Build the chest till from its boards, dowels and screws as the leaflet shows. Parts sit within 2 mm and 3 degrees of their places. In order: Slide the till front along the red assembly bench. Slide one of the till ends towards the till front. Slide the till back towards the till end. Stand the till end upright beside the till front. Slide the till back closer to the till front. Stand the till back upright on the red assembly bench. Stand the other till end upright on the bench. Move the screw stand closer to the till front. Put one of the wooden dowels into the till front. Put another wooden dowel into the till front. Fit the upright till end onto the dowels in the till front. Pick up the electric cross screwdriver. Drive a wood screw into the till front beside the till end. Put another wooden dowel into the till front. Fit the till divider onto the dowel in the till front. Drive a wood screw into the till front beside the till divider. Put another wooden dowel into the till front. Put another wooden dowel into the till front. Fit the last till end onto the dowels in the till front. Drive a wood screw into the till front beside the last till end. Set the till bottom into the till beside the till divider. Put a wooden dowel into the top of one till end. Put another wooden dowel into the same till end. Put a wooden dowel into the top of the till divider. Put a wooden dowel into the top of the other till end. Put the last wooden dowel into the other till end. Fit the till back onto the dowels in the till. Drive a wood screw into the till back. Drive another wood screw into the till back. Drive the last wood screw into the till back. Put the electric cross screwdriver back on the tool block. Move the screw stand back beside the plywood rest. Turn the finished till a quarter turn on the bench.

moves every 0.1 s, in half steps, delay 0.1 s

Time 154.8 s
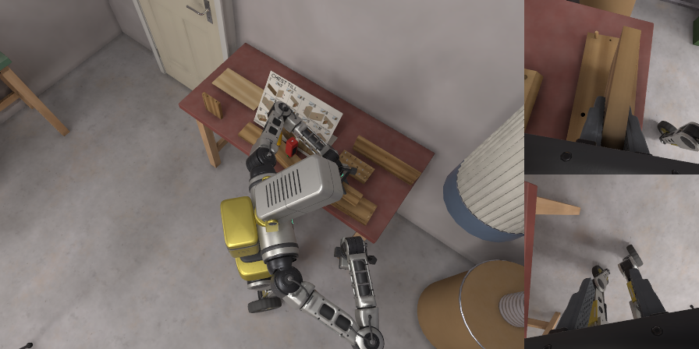C565 R574844323500600500484500401045e577795251 L592867406544582464437500422018e515807471

L500460500
L500474498
L500488500
hold
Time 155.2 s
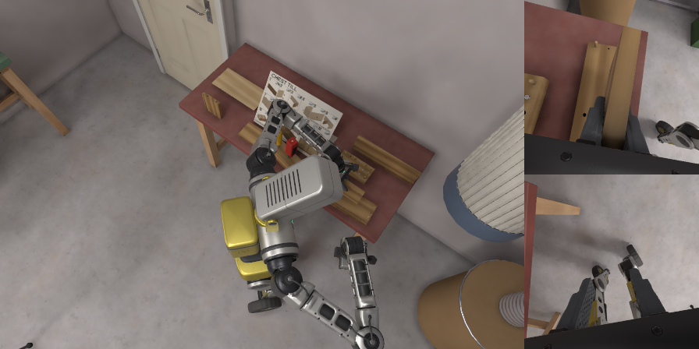C565 R574844323500600500484500401045e577795251 L592859406544582465437500422018e514804472

L500498500
hold
R500500496 L502500498
R506500480 L511502495509506495500
R512500459 L519504490523514490500
R519502423 L532506483541522486500
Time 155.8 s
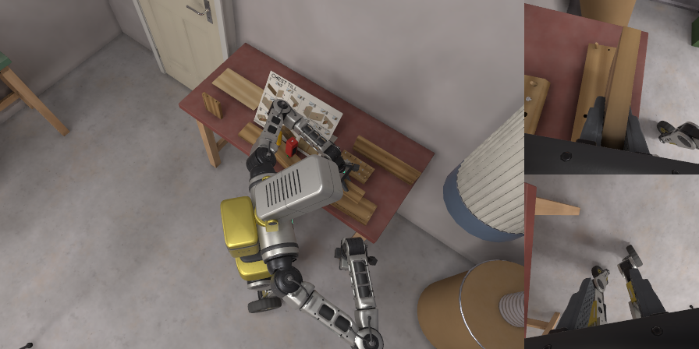C565 R574844321500600500484500401045e575794249 L593860406545583466436503424018e516804472

R526504396 L544508478556530481500
R520508387 L550504477564534482500e593504452
R512510397 L548500476568536486500e595496445
R504508430 L546492476569536492500
